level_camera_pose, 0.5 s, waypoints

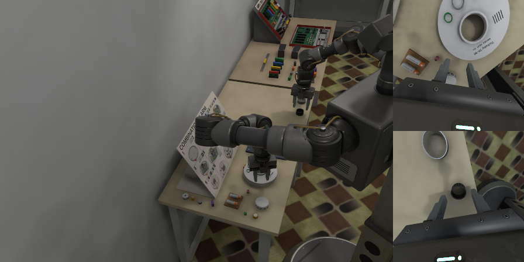R 459 1177 1523, 0 100 0, 88 1 -47, 58. L 178 1161 1019, 0 100 0, 100 0 8, 40. Base. Camera 1227, -6 65 76, 100 9 0
R615794631500600500588501453058 L544790505500600500600500508040 B500500500

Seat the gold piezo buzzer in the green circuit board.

L534795469500600500596500529040
